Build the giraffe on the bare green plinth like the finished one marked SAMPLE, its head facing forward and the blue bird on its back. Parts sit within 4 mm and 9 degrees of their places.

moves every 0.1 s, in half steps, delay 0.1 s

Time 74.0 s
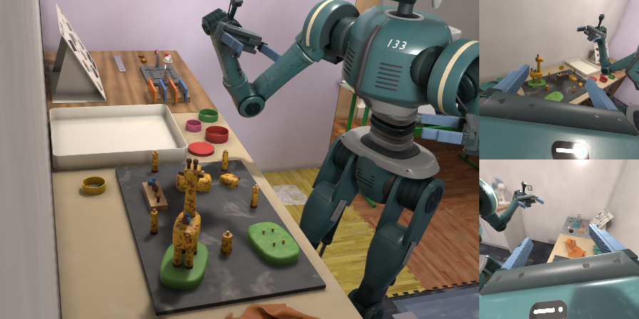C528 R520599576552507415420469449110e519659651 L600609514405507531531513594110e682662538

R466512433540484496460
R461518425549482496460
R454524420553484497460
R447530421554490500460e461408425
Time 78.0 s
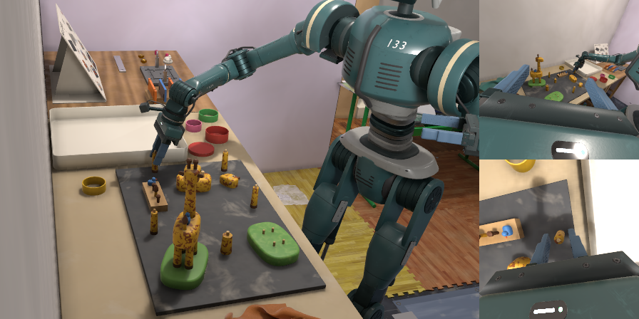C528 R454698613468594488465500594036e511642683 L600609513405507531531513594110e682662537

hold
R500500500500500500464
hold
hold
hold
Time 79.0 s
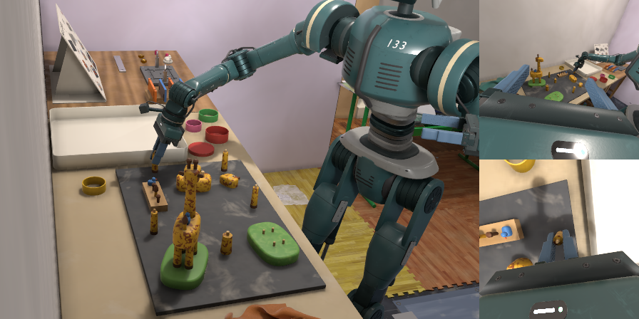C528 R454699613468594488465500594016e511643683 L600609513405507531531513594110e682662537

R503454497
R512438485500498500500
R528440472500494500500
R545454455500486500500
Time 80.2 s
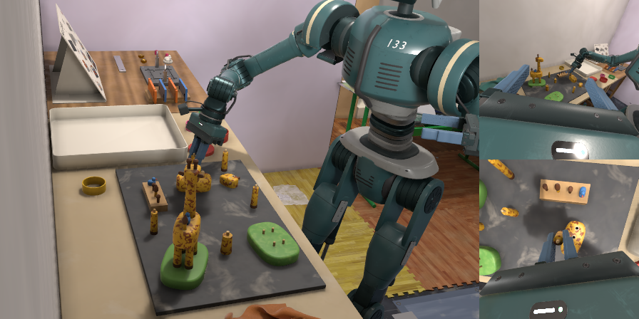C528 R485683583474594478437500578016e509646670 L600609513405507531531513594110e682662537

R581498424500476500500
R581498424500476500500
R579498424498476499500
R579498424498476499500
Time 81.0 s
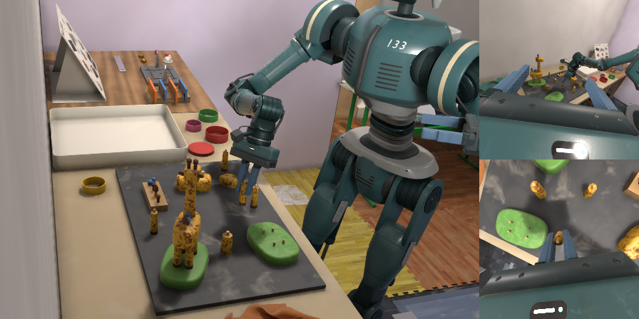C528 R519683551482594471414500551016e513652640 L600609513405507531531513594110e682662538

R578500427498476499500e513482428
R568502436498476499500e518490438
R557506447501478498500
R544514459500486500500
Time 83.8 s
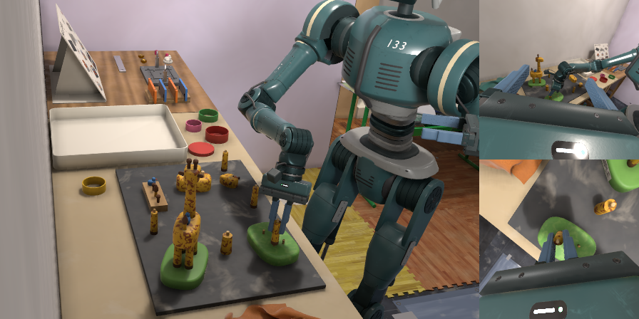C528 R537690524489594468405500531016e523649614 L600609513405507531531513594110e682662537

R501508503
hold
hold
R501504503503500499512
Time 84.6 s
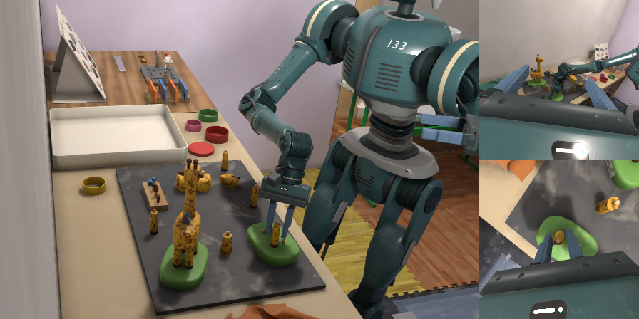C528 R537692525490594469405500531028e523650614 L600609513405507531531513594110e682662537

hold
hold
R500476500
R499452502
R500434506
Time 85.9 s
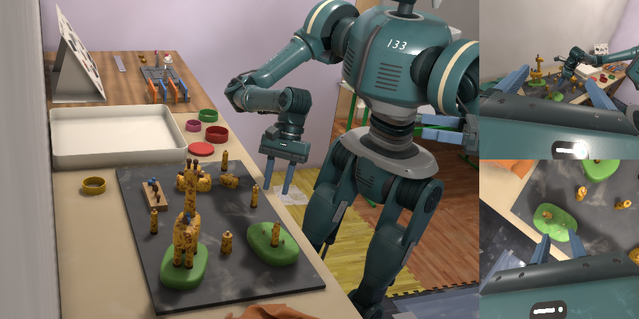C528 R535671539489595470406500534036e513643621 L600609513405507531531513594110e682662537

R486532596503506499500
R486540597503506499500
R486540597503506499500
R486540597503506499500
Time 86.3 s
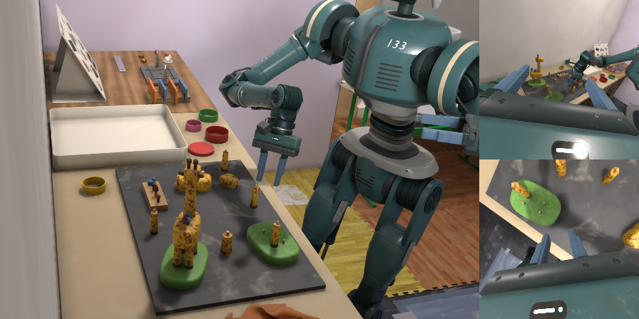C528 R532677558488595471407500538036e509647640 L600609513405507531531513594110e682662537

R486536591503506499500
R489528571
R494518549502502501500
R497510525
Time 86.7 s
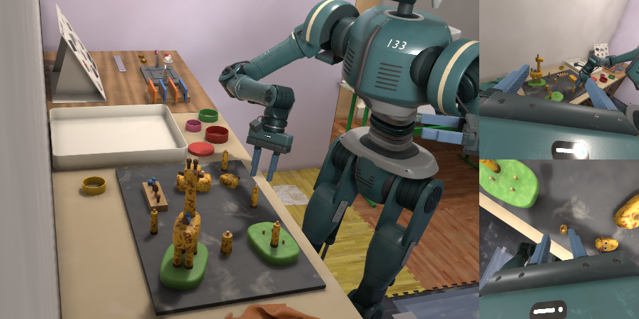C528 R529685578488595473409500541036e508648660 L600609513405507531531513594110e682662537

hold
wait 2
R500500500
R498502499
R494518493
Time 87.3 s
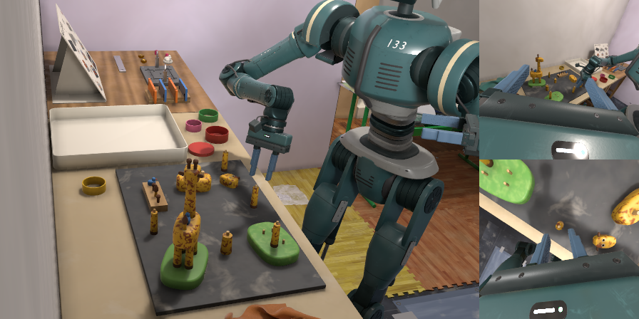C528 R529686580487596473409500542036e508647663 L600609513405507531531513594110e682662537

R490536487
R491548486501500498500
R492548486
R495540490
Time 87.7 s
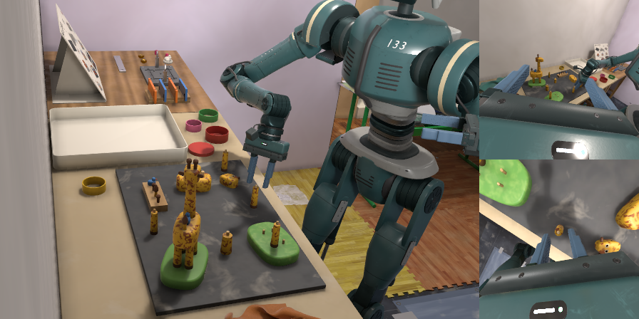C528 R527692578488596474409500542036e509649663 L600609513405507531531513594110e682662537

R497530492
hold
R499504497
R500500500
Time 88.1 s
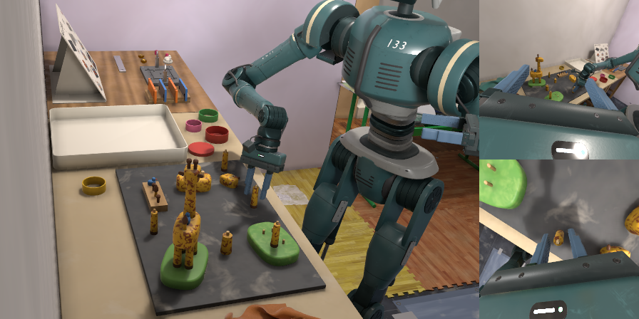C528 R527698576488596474409500542036e511651662 L600609513405507531531513594110e682662537

R500500500500500500464
hold
hold
hold
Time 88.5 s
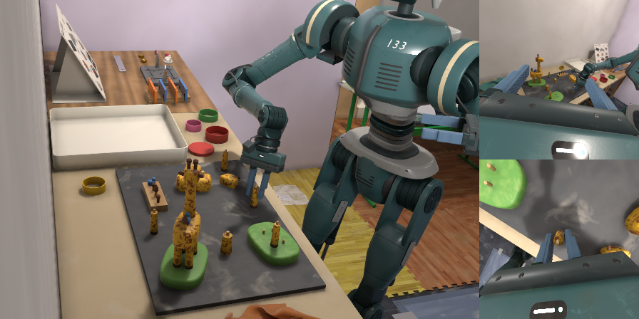C528 R527698576488596474409500542019e511651662 L600609513405507531531513594110e682662537

hold
hold
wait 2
R501478496
R504458489500502500500
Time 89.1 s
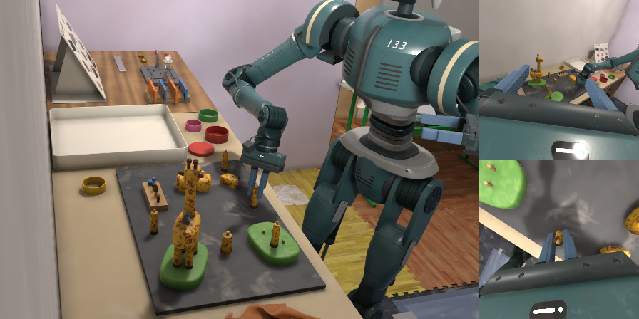C528 R527698576488596474409500542016e511651662 L600609513405507531531513594110e682662537

R515456461500514500500
R529468436500528500500
R536476418500536500500e519514385
R536480413500536500500e509488379
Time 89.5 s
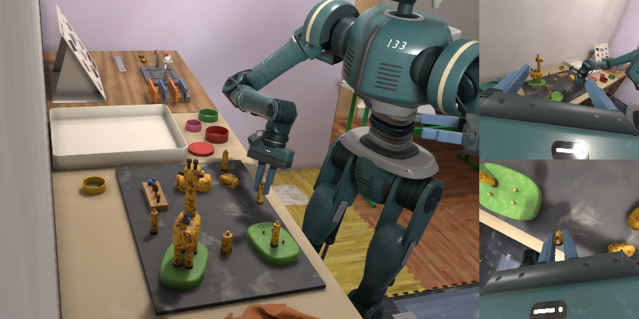C528 R531690567485596475416501554016e511652652 L600609513405507531531513594110e682662537

R538480409499536502500e501464376
R538480409499536502500e505450377
R537480411500536500500e513444385
R535480415498536499500e521440392
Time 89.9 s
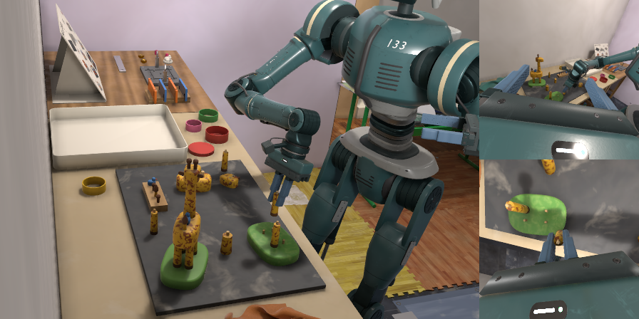C528 R538686548478596481432499574016e513647626 L600609513405507531531513594110e682662537

R531486426498536499500e527448408
R526492439498534499500
R521504452498522499500
R517512462
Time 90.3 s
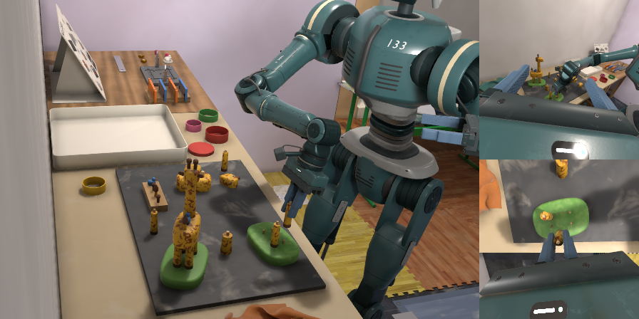C528 R545684533474596487453500588016e519637606 L600609513405507531531513594110e682662538

R511512478500502500500
hold
hold
hold
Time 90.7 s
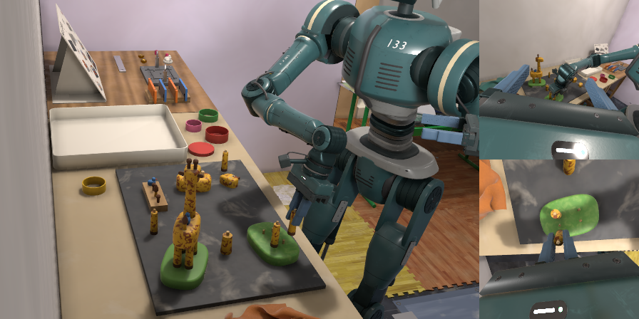C528 R547685529474596487455500589016e524637602 L600609513405507531531513594110e682662537

R489504496
R481506493501500498500
R480508492
R486510492501500498500
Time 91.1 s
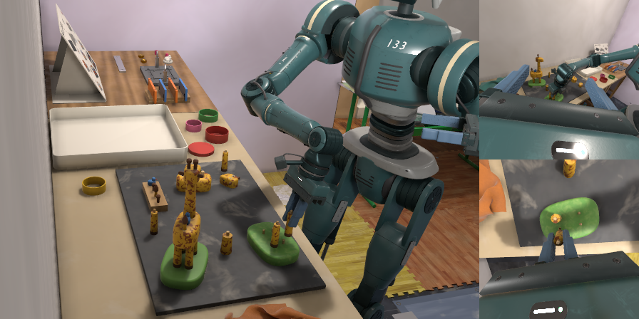C528 R544686528475596487455500589016e523637602 L600609513405507531531513594110e682662537

R493510495
R499510497
R500512500
R500512500
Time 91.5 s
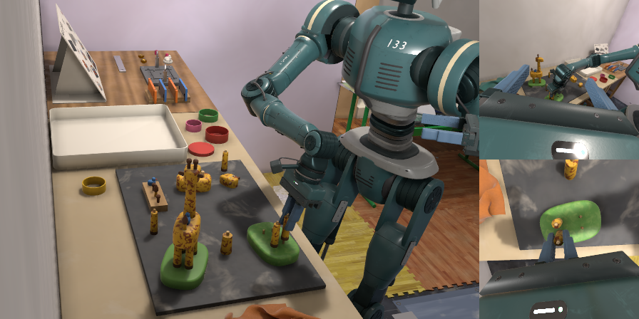C528 R543688528475596488455500589016e524637602 L600609513405507531531513594110e682662537

R500512500
R502514501
R502514501
R502512501
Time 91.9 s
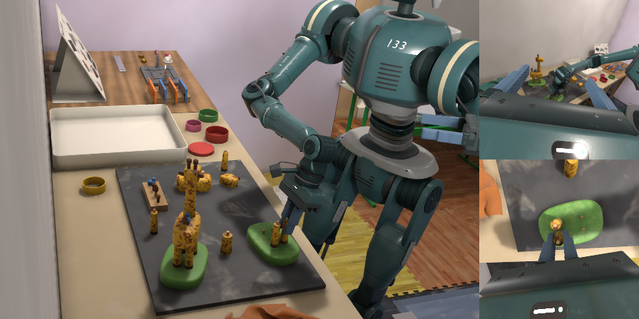C528 R543691528475596488455500589016e524638602 L600609513405507531531513594110e682662537

R502508501
hold
hold
R502506501501500498511
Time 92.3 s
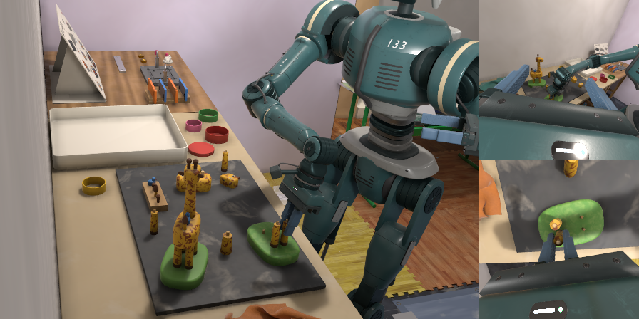C528 R543692528475596488455500589016e524638602 L600609513405507531531513594110e682662538

hold
hold
hold
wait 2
R498476499
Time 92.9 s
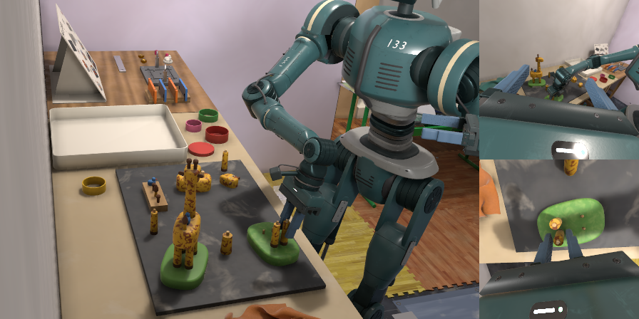C528 R543693528475596488455500589027e524639603 L600609513405507531531513594110e682662537

R498450499
R497428501
R494420504
R489420506
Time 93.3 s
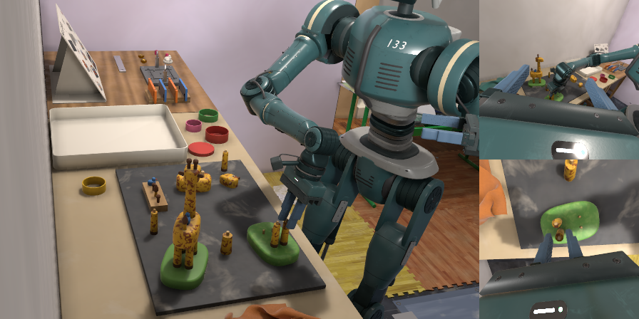C528 R543684528475596488455500589027e523635602 L600609513405507531531513594110e682662537

R486428509500500500509
R480438512e472458506
R472446517e463448511
R460456525499498504500e458456524
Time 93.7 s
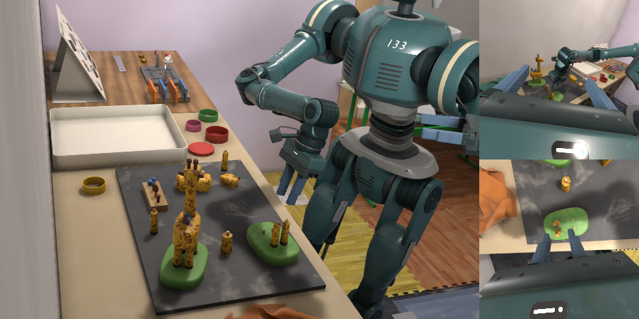C528 R540669530475596487455500589036e518628602 L600609513405507531531513594110e682662538

R446472535498496506500e456476541
R432494542498494506500
R420514546498494506500
R408532543498494506500
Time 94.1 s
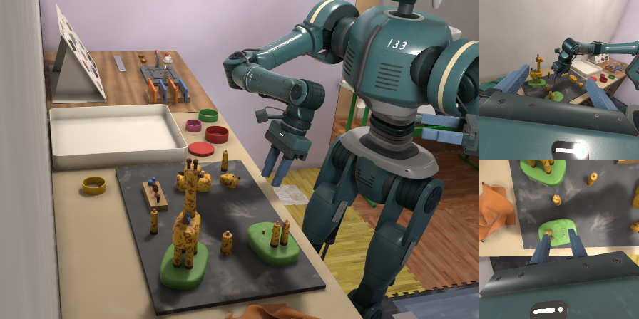C528 R529663536473595485452500588036e508622610 L600609513405507531531513594110e682662538

R398540535496494505500
R395544526496496505500
R399542516498496506500
R405538506498494506500
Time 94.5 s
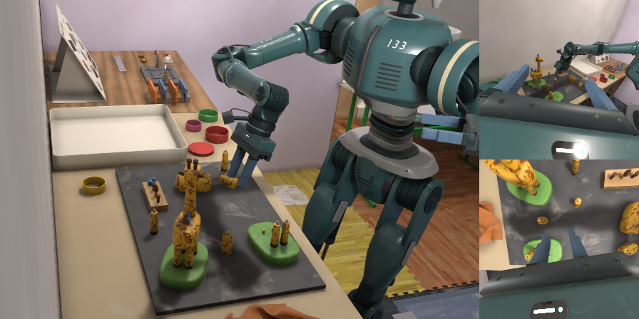C528 R511669543470594482449500586036e501624625 L600609513405507531531513594110e682662537

R414532501498494506500
R413532496495496507500
R413532492495496507500
R412534489496494505500
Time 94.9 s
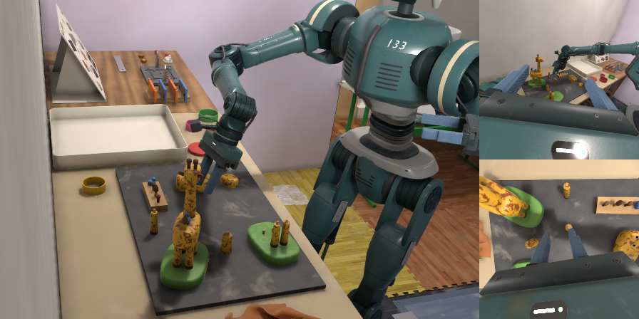C528 R490678544467592479446500584036e499625630 L600609513405507531531513594110e682662537

R415530486496494505500
R432524486
R453516488499498504500
R477508493
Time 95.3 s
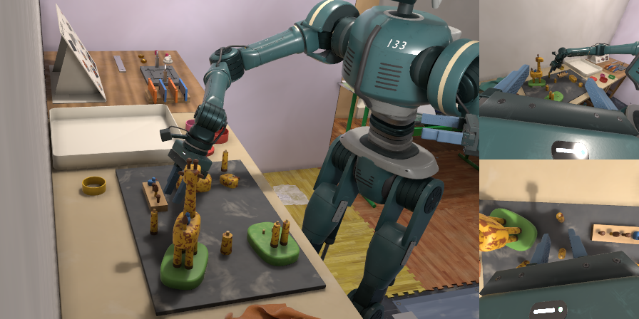C528 R472684541465590476443500582036e500626629 L600609513405507531531513594110e682662537

hold
hold
hold
hold
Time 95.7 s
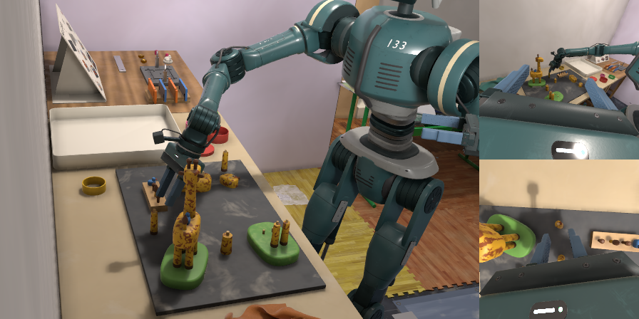C528 R469685540464590475443500582036e501626628 L600609513405507531531513594110e682662537

R490518494
R478538489
R475552486
R480552486
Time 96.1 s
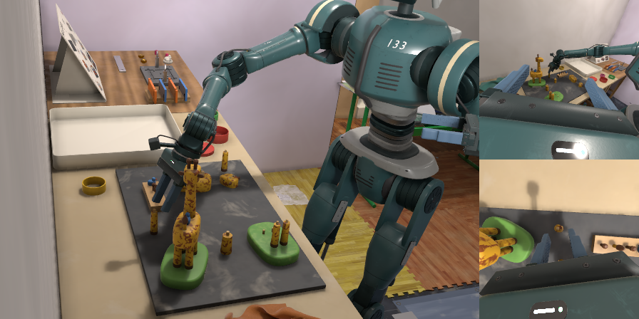C528 R467690539464590475443500582036e502628626 L600609513405507531531513594110e682662537

R484542487
R488530491
R493516495
R498506499
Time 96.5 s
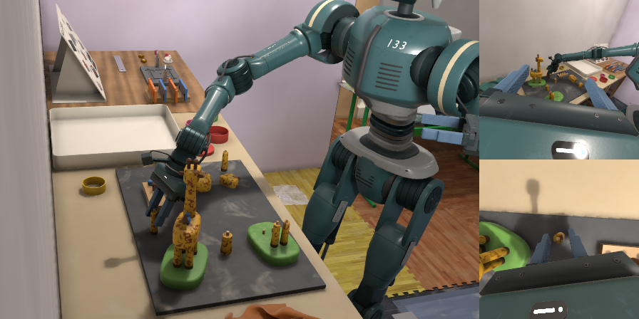C528 R463698537464590475443500582036e506631620 L600609513405507531531513594110e682662537

hold
R499500502499500502464
hold
hold
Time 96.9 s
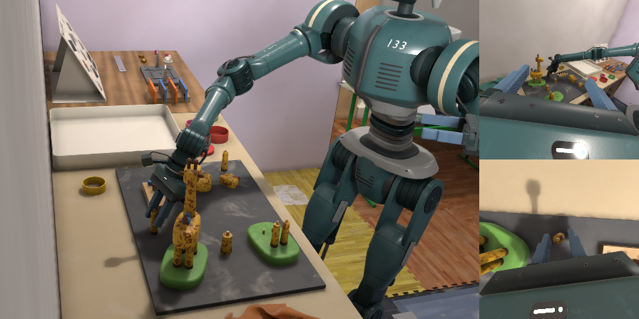C528 R463699537464590475443500582033e506631620 L600609513405507531531513594110e682662537

hold
hold
hold
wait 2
R504478500
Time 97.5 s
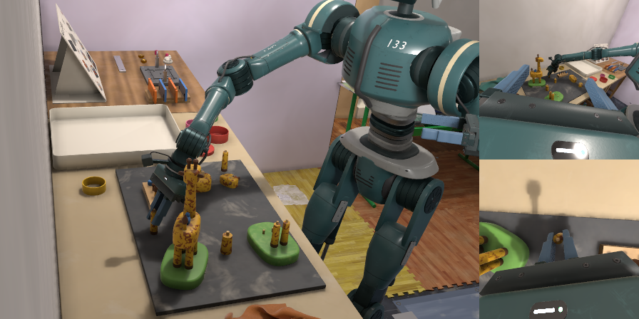C528 R463699537464590475443500582016e506631620 L600609513405507531531513594110e682662537

R515458500500496500500
R543458500500482500500
R574476503501470498500
R593486504501462498500
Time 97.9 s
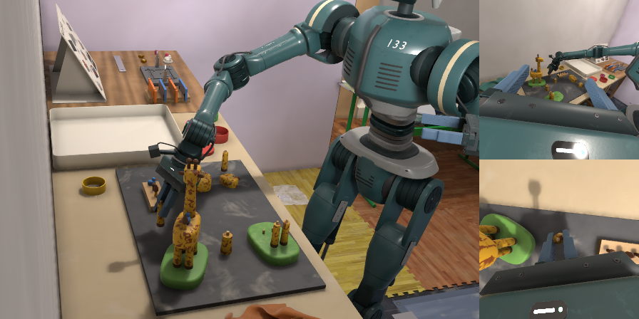C528 R470692537466590472436500577016e504629624 L600609513405507531531513594110e682662537

R599490504501462498500
R602492503501460498500
R604494504500460500500
R606494505500460500500
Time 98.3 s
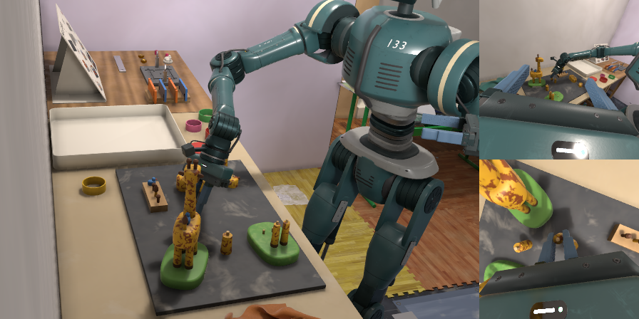C528 R490689538475590463417500556016e501630632 L600609513405507531531513594110e682662537

R604492504501462498500
R602490503501462498500
R601492505501460498500e498496499
R603492506500460500500e500496496
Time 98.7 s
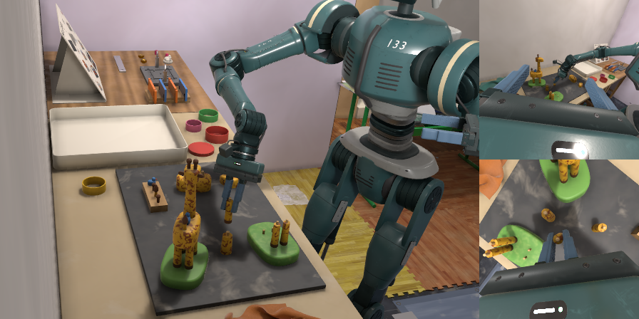C528 R512687539486590458405500531016e500630635 L600609513405507531531513594110e682662537

R595490505500464500500e501498492
R578492505500472500500e504502491
R552496503501480498500e503500493
R527498502
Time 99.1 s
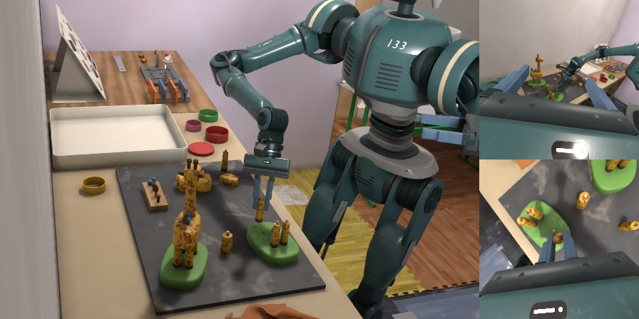C528 R530686541496590456400500508016e500630633 L600609513405507531531513594110e682662537

R509500499500496500500
hold
hold
hold
hold
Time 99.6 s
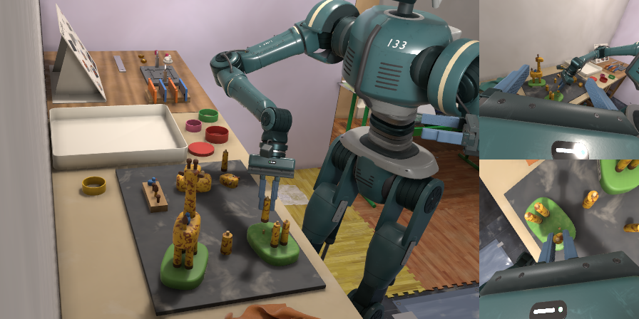C528 R532686541498590456400500505016e501630633 L600609513405507531531513594110e682662538

R499500487
R499502476499500502500
R501506475
R500510483499500502500
R501510492
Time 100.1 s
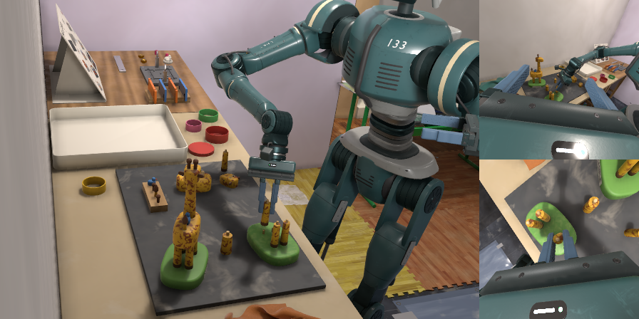C528 R532686537497590456400499505016e502630630 L600609513405507531531513594110e682662538

R501508496
R500510500
R500512500
R500514500
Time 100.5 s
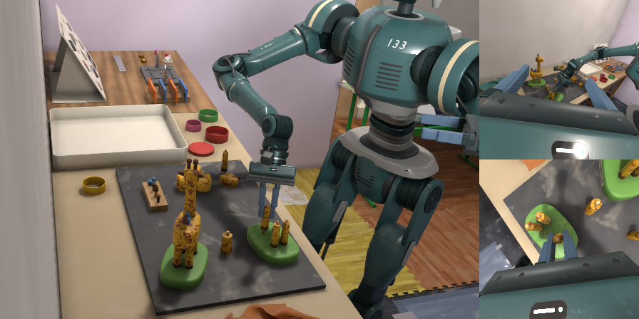C528 R532688536497590456400499505016e503631629 L600609513405507531531513594110e682661538

R500514500
R500514500
R500512500
R500508500
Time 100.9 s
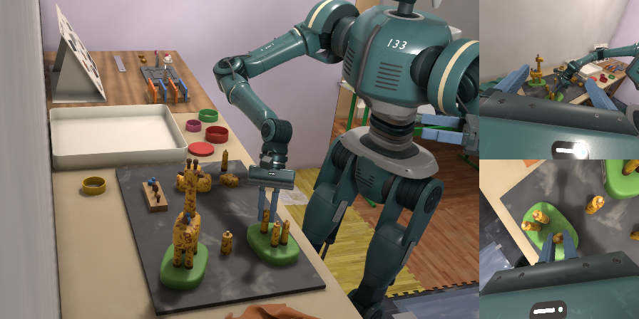C528 R532691536497590456400499505016e503633629 L600609513405507531531513594110e682661538

hold
hold
R500502500500500500511
hold
hold
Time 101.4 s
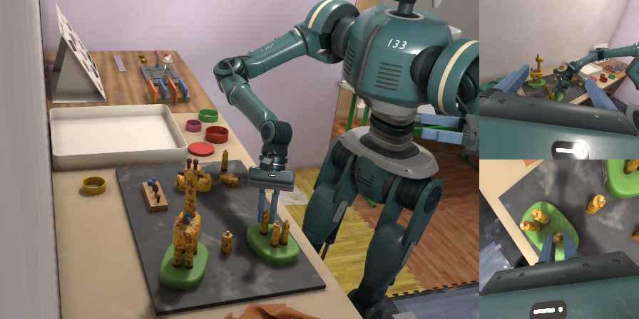C528 R532692536497589455400499505016e503633629 L600609513405507531531513594110e682661538

hold
R500500500
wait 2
R499476502
R499448502
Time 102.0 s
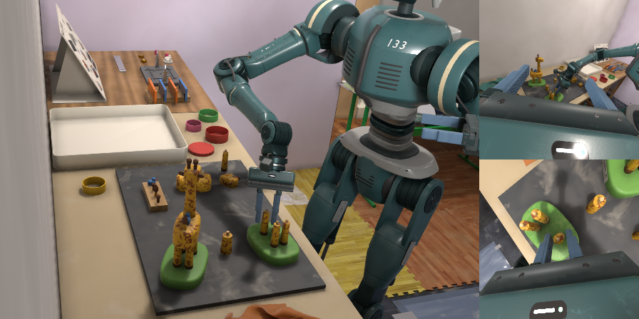C528 R532692536497589455400499505027e504633629 L600609513405507531531513594110e682662538

R499426508
R502422518
R504428529
R502440539502502501509
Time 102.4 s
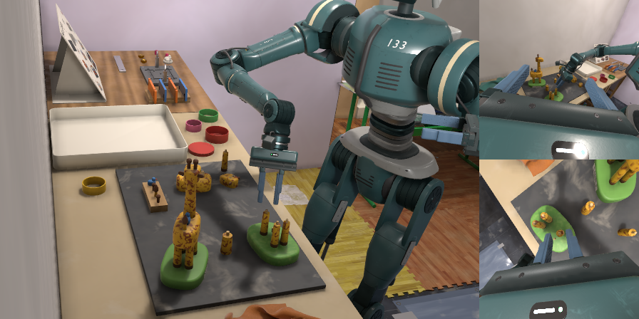C528 R532677538497589455400499505027e501628630 L600609513405507531531513594110e682662538

R502458555504506500500
R504470568507510498500e481478542
R504488583508512497500e483484554
R502504595507512498500
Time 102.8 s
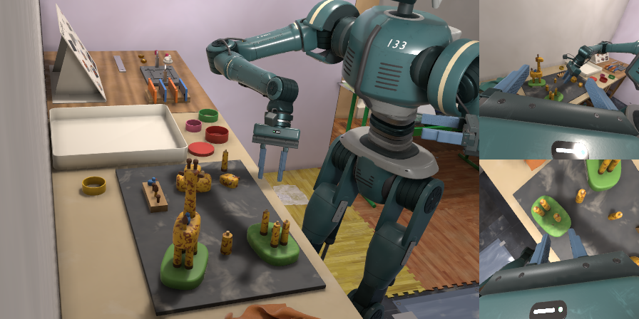C528 R532669551495591458400499510036e497623637 L600609513405507531531513594110e682662538

R500518605507512498500
R494524614510514497500
R484528618510514497500
R476530617508512497500
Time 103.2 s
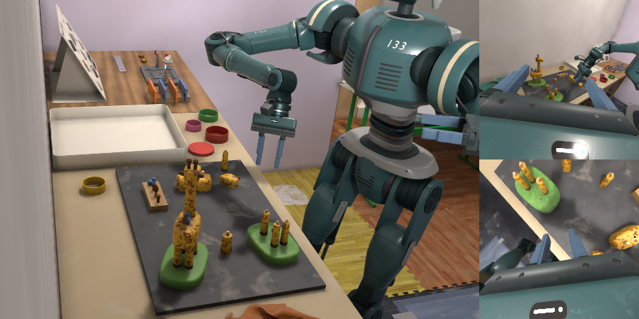C528 R531672573492593464402499519036e495622654 L600609513405507531531513594110e682662537

R470528611507512498500
R467524601509512499500e523474606
R464522591510512497500e527468596
R459522589508512497500e536466596
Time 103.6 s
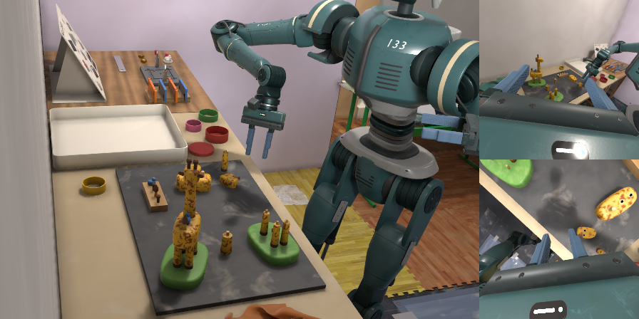C528 R526677593491595469404499527036e498619678 L600609513405507531531513594110e682662537

R454524591508512497500e543464594
R450522594508512497500
R447524593508512497500
R447522587508512497500
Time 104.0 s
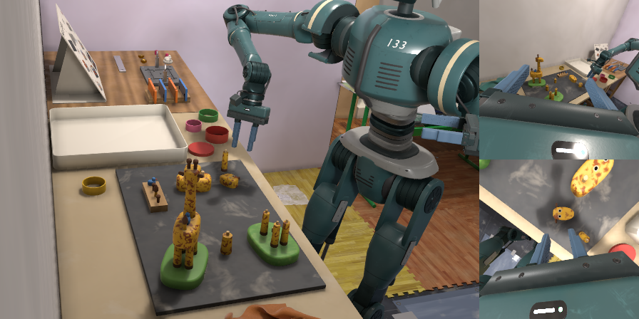C528 R515682615491597475407500536036e507611698 L600609513405507531531513594110e682661538

R458516569505510498500
R470512549504506500500
R484506524503504499500
hold
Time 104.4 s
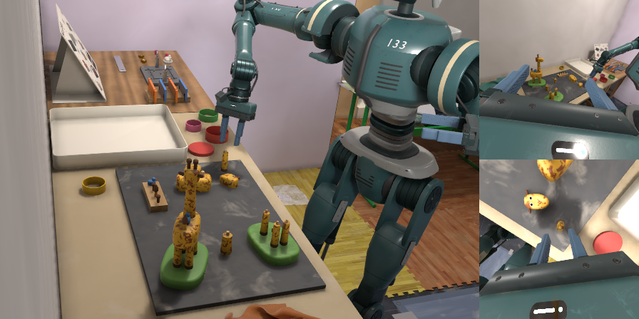C528 R507685627491597479409500541036e515605708 L600609513405507531531513594110e682662538

hold
hold
R500500500
R500504500
R498520493
